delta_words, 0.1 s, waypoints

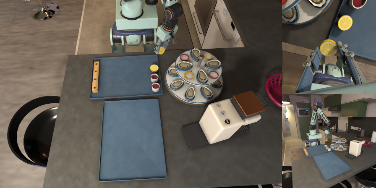R 109 848 861, -13 98 16, -78 0 -63, 48. Base. Camera 973, -1 84 54, 100 1 0

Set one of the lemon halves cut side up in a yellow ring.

R right 50 up 38 near 13 ccw 3 close 1 B500500500
